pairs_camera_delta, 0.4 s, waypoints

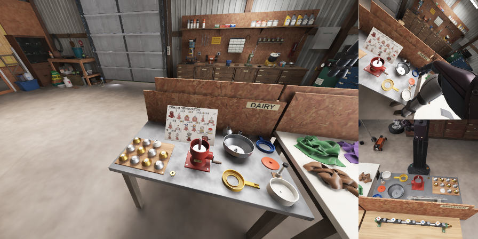R 294 -68 196, -4 83 56, 38 -50 78, 81, tips 13 -11 103, 20 89 104, 5 90 105, -9 34 56, -18 33 50. Base. Head 18 33. Camera 706, 0 -84 -54

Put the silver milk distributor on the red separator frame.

position x=+54 y=+15 z=-20 rotation rx=+5.6 ry=+7.7 rz=+21.8 thumb thumb_x=+0 thumb_y=+0 thumb_z=+0 index index_x=+0 index_y=+0 index_z=+0 middle middle_x=+0 middle_y=+0 middle_z=+0 ring ring_x=+0 ring_y=+0 ring_z=+0 little little_x=+0 little_y=+0 little_z=+0
